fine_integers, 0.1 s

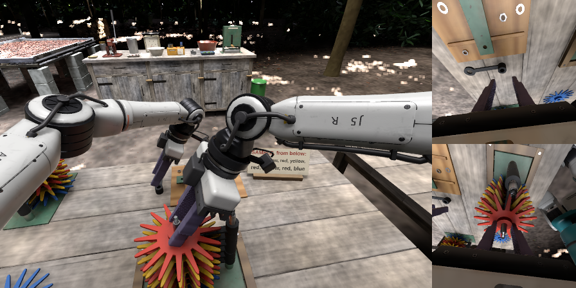R 343 184 184, -25 43 -87, -86 -51 0, 38. L 546 393 74, -25 43 -87, -86 -50 0, 46. Base. Camera 153 32 531, 78 29 -55, 35 -94 0
34285,18352,18443,-24412,13941,6527,3813,54579,39282,7353,-24353,14026,6540,4574,0,0,0

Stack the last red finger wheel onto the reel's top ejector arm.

34285,18357,18444,-24425,13949,6518,2973,54591,39344,5096,-24390,13978,6558,4574,-13,-2,3
